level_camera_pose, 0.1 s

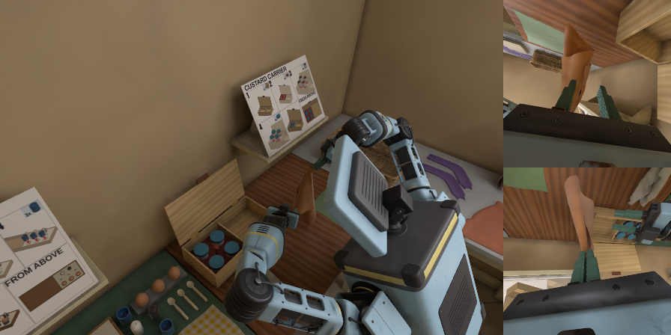R 246 763 906, -47 87 17, -32 1 -95, 2. L 146 920 829, 34 49 80, -92 -1 40, 40. Base. Camera 1141, 0 65 76, 100 0 0
R562691477453587517468501405002 L537730457534549580408499540040 B500500500

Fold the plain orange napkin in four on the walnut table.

R562691477455586522458501409000 L537730459532548582407499537040
